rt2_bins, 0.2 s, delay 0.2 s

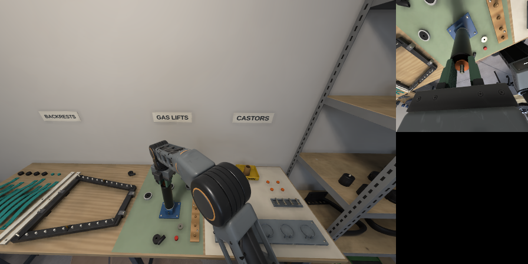R 467 336 243, 1 1 -100, -38 -92 -1, 27. Base. Camera 31 169 766, 87 2 -49, 2 -100 0

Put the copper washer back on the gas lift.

0 128 128 127 128 128 128 150 128 128 128
